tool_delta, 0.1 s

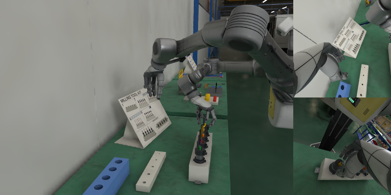R 298 481 1284, 0 100 0, 78 0 -62, 45, tips 14 20 134, 26 81 135, 7 81 135, -11 43 71. L 33 273 1095, 0 100 0, 43 0 -90, 45, tips 14 -20 134, 26 -81 136, 7 -81 135, -11 -43 71. Base. Camera 627, -1 25 97, 100 2 0

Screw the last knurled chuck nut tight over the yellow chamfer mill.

R500500465500500500501t500499499i499501500m500500500r500501500 L500500500500500500501t500500500i500499500m500500501r500500500 B500500500
